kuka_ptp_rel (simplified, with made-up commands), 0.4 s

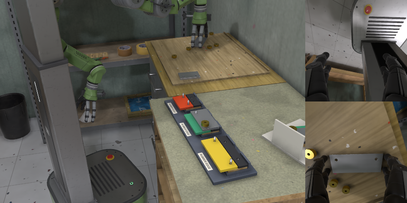R joints -15 44 9 45 138 121 115, 641 -49 891, 0 0 -100, 78 62 0, 126, tips 18 -77 145, 18 76 145, -18 77 145, -18 -76 145. L joints -6 -25 -3 76 157 86 -111, 59 190 552, -42 0 -91, 0 -100 0, 126, tips 18 74 147, 18 -74 147, -18 -74 147, -18 74 147. Torso joints 744. Base. Camera -379 -1274 1465, 44 74 -50, 84 -53 -5

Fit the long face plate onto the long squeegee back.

R: PTP_REL {A1 0.00, A2 0.12, A3 -0.23, A4 -0.17, A5 0.24, A6 -0.42, A7 0.24}
R: SET_thumb({thumb_x 0.0, thumb_y 8.4, thumb_z 1.2})
R: SET_index({index_x 0.0, index_y -4.0, index_z 1.4})
R: SET_middle({middle_x 0.0, middle_y -7.8, middle_z 1.9})
R: SET_ring({ring_x 0.0, ring_y 5.4, ring_z 2.0})
